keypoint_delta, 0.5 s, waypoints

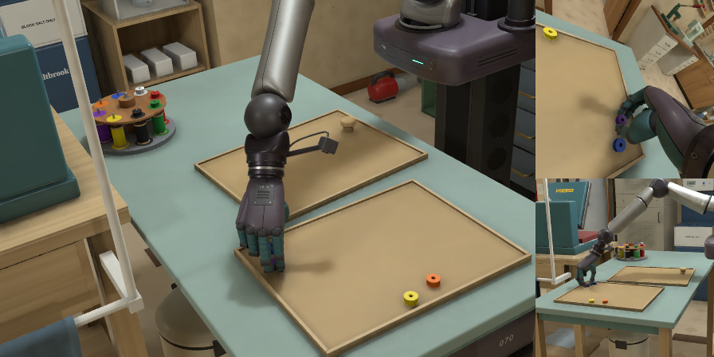R -52 699 920, -1 100 0, -16 0 -99, 16, tips 15 30 124, 24 60 125, 6 61 125, -10 40 65, -21 39 59. Base. Camera 1501, -5 51 86, 100 10 0

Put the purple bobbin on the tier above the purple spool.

R497463502499501485503501516t501512497i499494498m499494498r500500494l501501496 B500500500
